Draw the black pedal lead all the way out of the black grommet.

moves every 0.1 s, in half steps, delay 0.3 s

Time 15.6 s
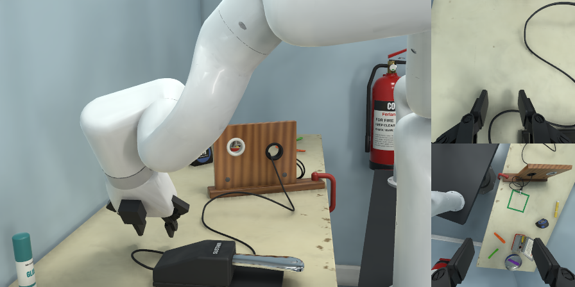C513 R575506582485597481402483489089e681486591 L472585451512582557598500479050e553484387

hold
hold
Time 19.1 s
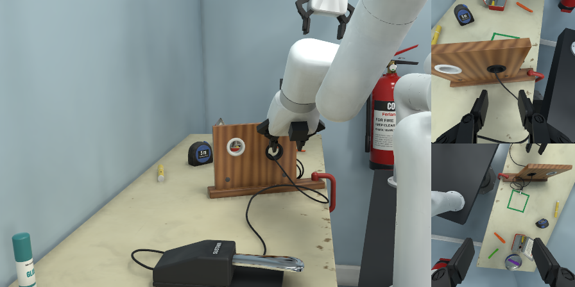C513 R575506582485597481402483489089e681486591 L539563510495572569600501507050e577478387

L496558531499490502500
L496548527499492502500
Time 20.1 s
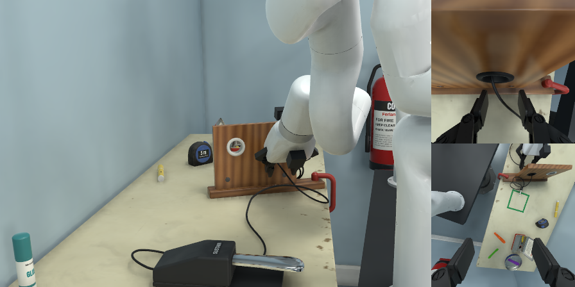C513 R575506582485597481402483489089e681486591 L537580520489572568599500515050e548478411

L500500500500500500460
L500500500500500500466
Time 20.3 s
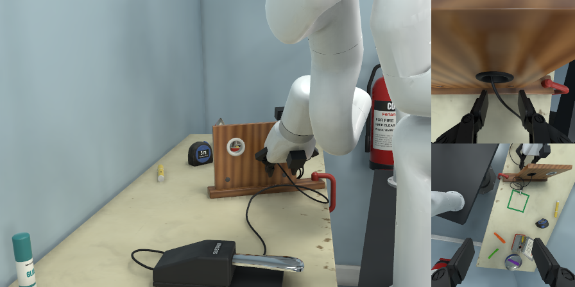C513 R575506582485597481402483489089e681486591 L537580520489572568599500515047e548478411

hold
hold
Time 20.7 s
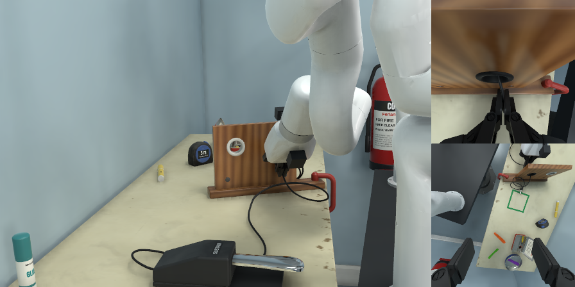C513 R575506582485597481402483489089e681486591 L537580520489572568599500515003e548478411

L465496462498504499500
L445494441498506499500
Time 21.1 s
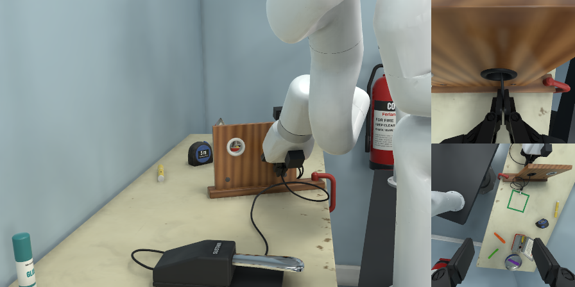C513 R575506582485597481402483489089e681486591 L535580518489572568599501515003e549478409

L425490418496510498500
L425490418496510498500
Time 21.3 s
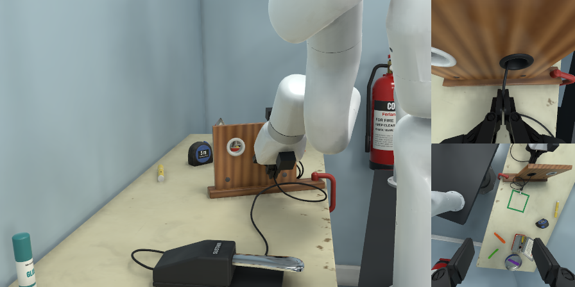C513 R575506582485597481402483489089e681486591 L530579512491573568599501513003e551479402

L425492418496510498500
L423494417496508500500
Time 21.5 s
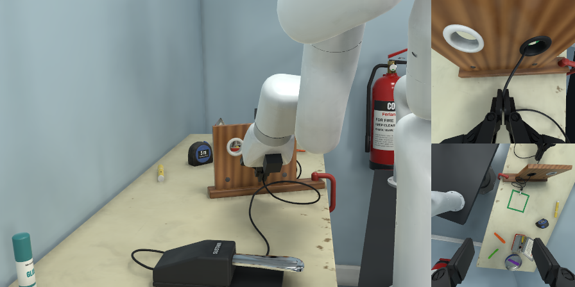C513 R575506582485597480402483489089e681486591 L523578504493573568600501510003e556480393

L421494416496508500500
L421494416496508498500
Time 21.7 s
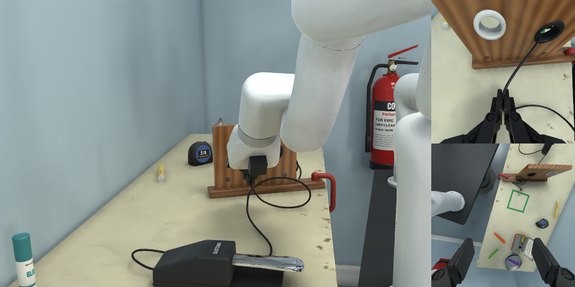C513 R575506582485597481402483489089e681486591 L516577497495574567600501507003e563481387

L421494416496506498500
L423496417498504499500
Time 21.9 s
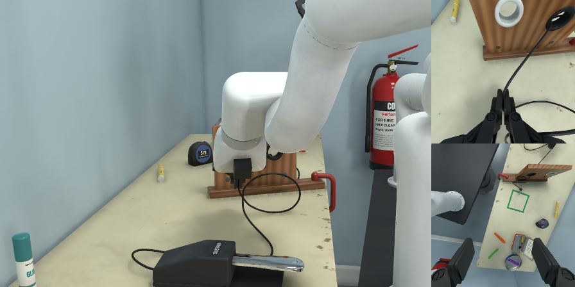C513 R575506582485597481402483489089e681486591 L508577489497575566600501504003e567481383

L423498417497504501500
L421500416497504501500
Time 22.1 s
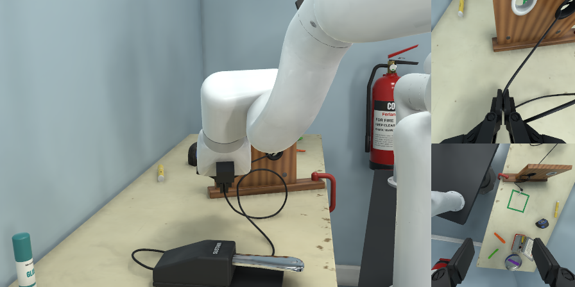C513 R575506582485597481402483489089e681486591 L501576481499575566600500501003e570482382

L419498415496502500500
L419500412496502500500
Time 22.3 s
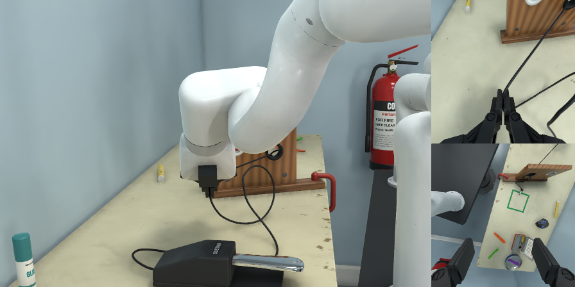C513 R575506582485597481402483489089e681486591 L494576473500576565600500499003e570482381

L417500411
L424504420498504499500
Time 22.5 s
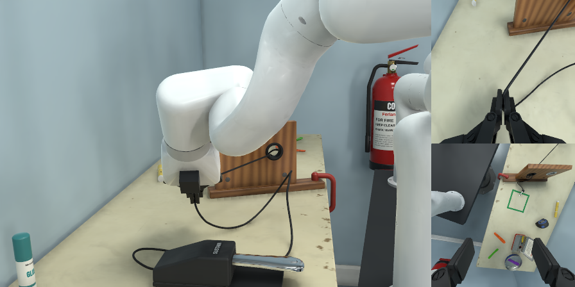C513 R575506582485597481402483489089e681486591 L487576466501576565600501497003e569482381

L424502420497504501500
L421502416496504500500
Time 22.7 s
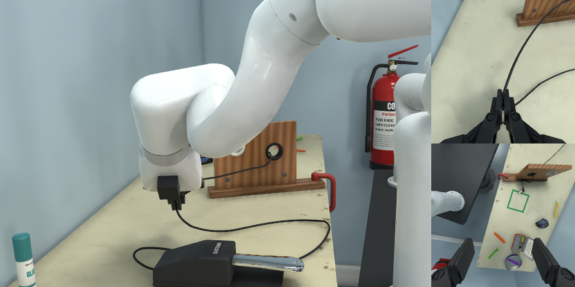C513 R575506582485597481402483489089e681486591 L479576457501577564600501497003e566483381

L425502418
L428502426496502500500
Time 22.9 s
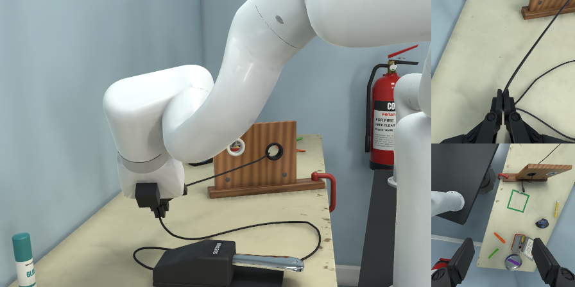C513 R575506582485597481402483489089e681486591 L472577450502577563600501496003e563484381

L439508434496504500500e458528490
L470520470496512500500e462520499
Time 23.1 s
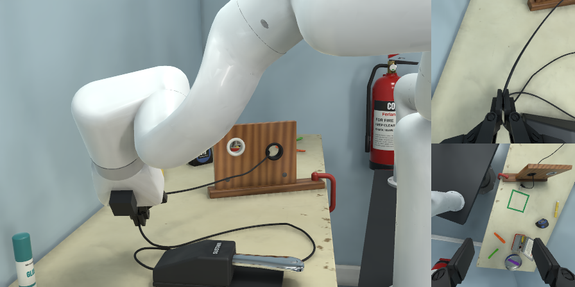C513 R575506582485597481402483489089e681486591 L464577442503578563600500494003e558487379

L498534504493520501500e470514505
L522538527490520502500
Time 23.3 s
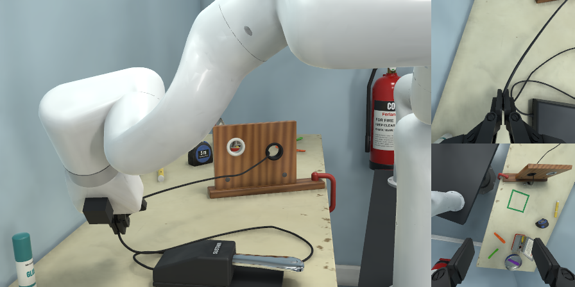C513 R575506582485597481402483489089e681486591 L457577434504579562600500494003e554490377

L524532532492518503500
L521520521
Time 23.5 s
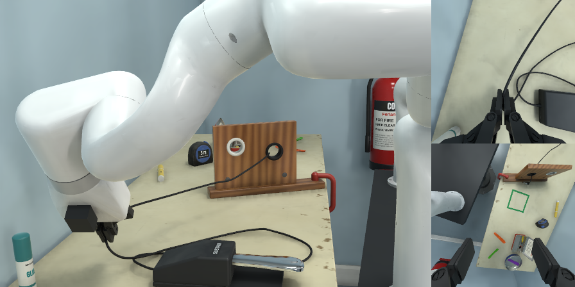C513 R575506582485597481402483489089e681486591 L455579432507579561599500489003e550492377

L508508511498504499500
L502500501
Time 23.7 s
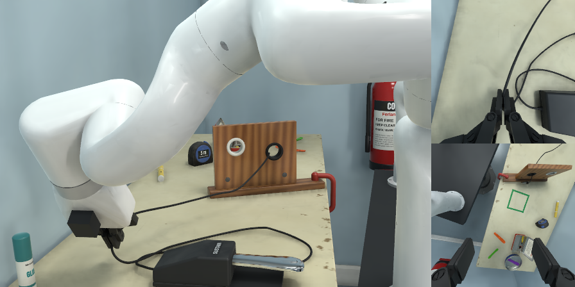C513 R575506582485597481402483489089e681486591 L457583435510581557598500482003e548493378

hold
hold
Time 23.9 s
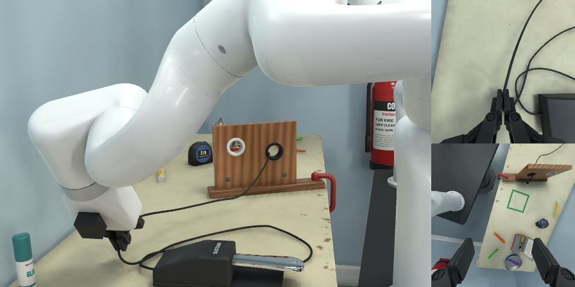C513 R575506582485597481402483489089e681486591 L459585436512582556598500479003e547493378

hold
hold
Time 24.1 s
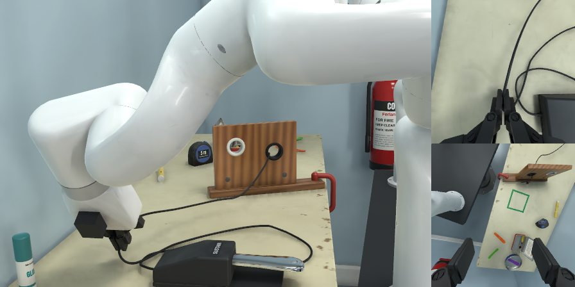C513 R575506582485597481402483489089e681486591 L459585437512582556598500479003e547493378

L500500500500500500540
L500500500500500500540
L500500500500500500540
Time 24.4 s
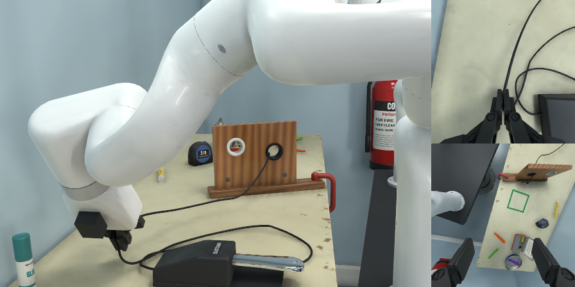C513 R575506582485597481402483489089e681486591 L459585437512582556598500479003e547493378

L500500500500500500539
hold
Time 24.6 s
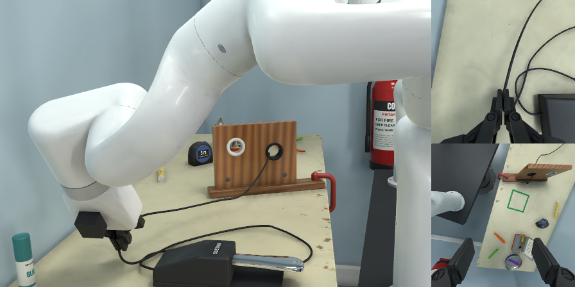C513 R575506582485597481402483489089e681486591 L459585437512582556598500479006e547493378

hold
hold
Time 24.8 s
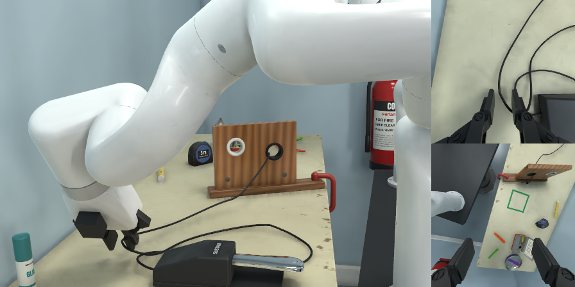C513 R575506582485597481402483489089e681486591 L459585437512582556598500479038e547493378

hold
hold
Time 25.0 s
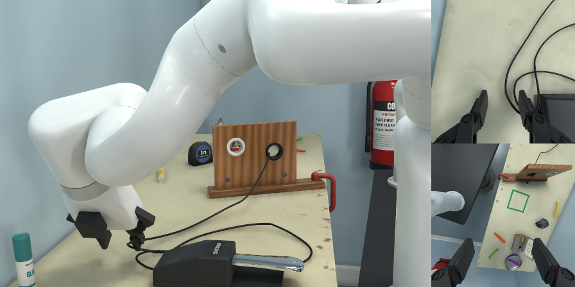C513 R575506582485597481402483489089e681486591 L459585437512582556598500479051e547493378

hold
hold
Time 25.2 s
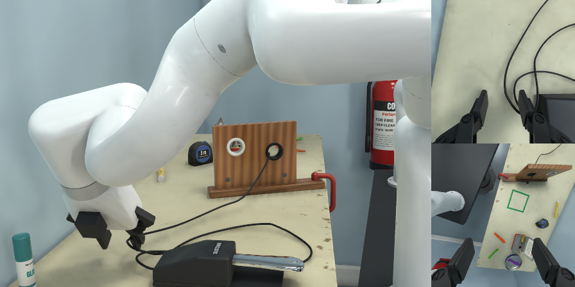C513 R575506582485597481402483489089e681486591 L459585437512582556598500479051e547493378

hold
hold
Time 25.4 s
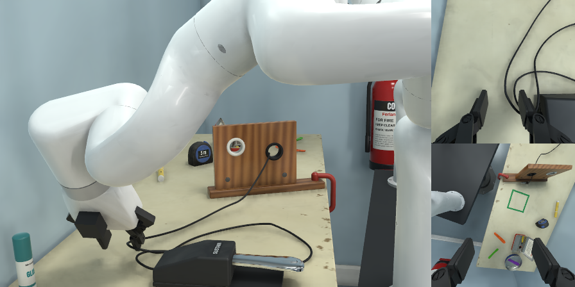C513 R575506582485597481402483489089e681486591 L459585437512582556598500479051e547493378

hold
hold
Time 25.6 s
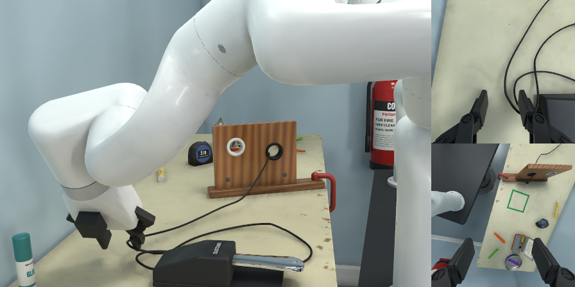C513 R575506582485597481402483489089e681486591 L459585437512582556598500479051e547493378

hold
L505478507502500501500
L515454514502498501500
L525424526503496499500
L536412536505496498500e554456527
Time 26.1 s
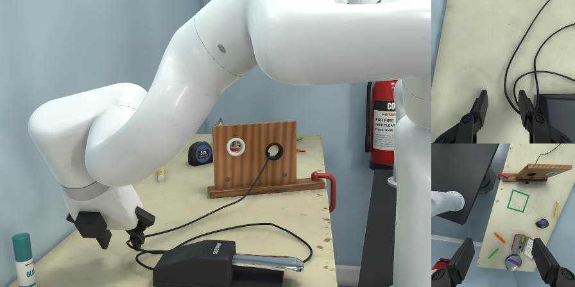C513 R575506582485597481402483489089e681486591 L459585437512582556598500479051e547493378

L547414548505496498500e564454529
L564434563505496498500
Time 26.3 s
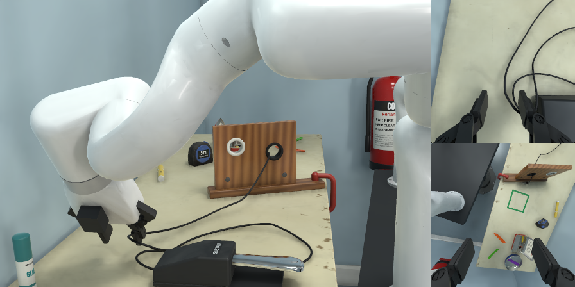C513 R575506582485597481402483489089e681486591 L460581438511582556598501480051e550491379

L578460577505496498500
L582478581507494499500
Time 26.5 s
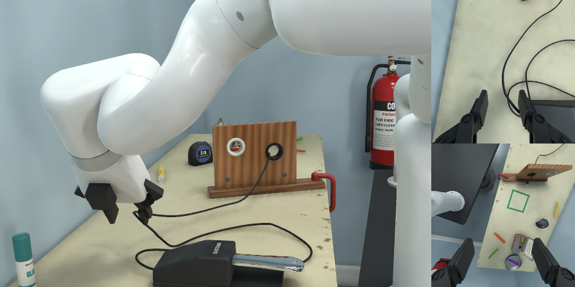C513 R575506582485597481402483489089e681486591 L463572441510581558598501481051e555487381

L586488583507494499500
L586492583505494498500
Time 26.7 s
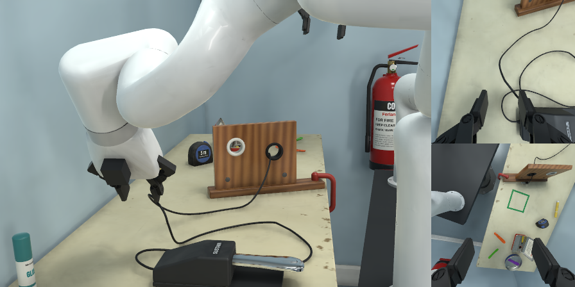C513 R575506582485597481402483489089e681486591 L469565446510580559599501483051e561482384

L585492585505496498500
L583494584505496498500
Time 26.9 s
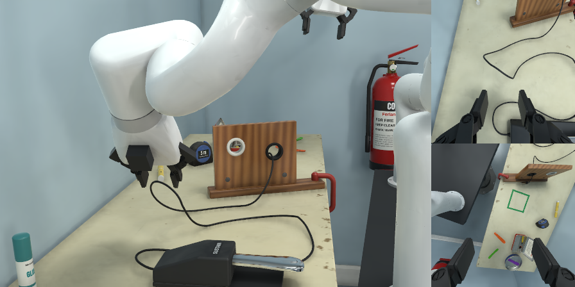C513 R575506582485597481402483489089e681486591 L477563454509579560599501485051e568480385

L584496582507496499500
L586498583506494501500
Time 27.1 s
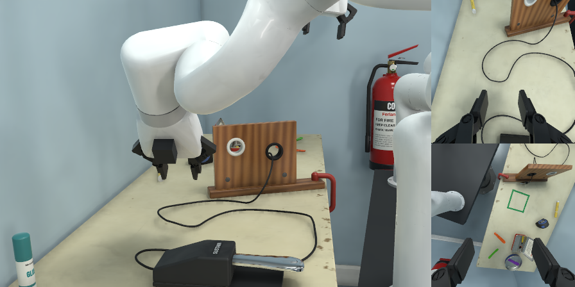C513 R575506582485597481402483489089e681486591 L485562462508578562599501487051e573480384

L586500583506494501500
L584502582504494500500
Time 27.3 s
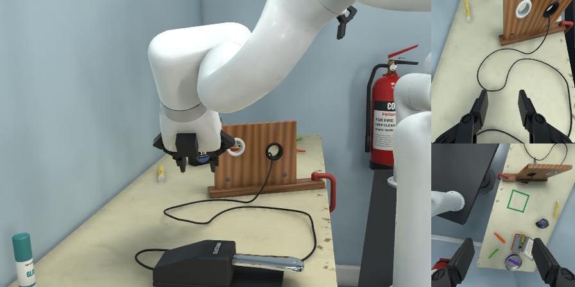C513 R575506582485597481402483489089e681486591 L495561472507577563599500489051e578481382

L585506585505496498500
L583508584505496498500
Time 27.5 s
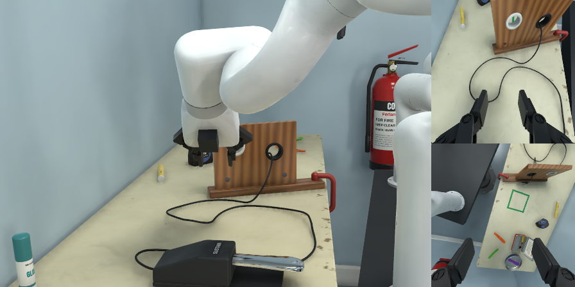C513 R575506582485597481402483489089e681486591 L502561478506576565600500490051e580481381

L582508581506496501500
L580506578506494501500
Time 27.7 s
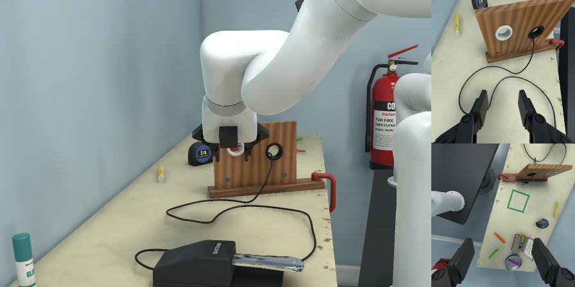C513 R575506582485597481402483489089e681486591 L510561486505575566600501492051e581482380

L566506564
L548504546504496500500
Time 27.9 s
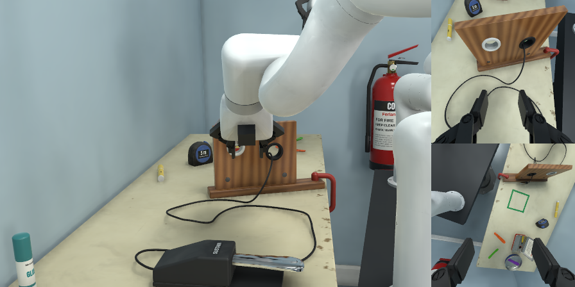C513 R575506582485597481402483489089e681486591 L518562494505574567600500493051e580482381

L526502524
hold
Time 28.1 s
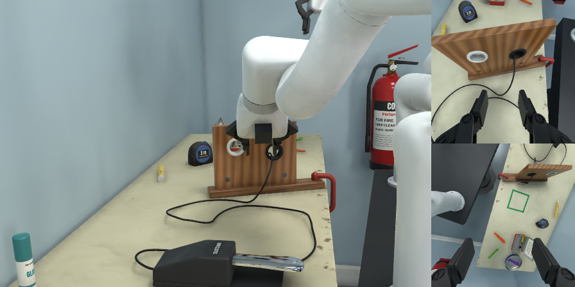C513 R575506582485597481402483489089e681486591 L528563504503573568600500496051e575480383

hold
hold
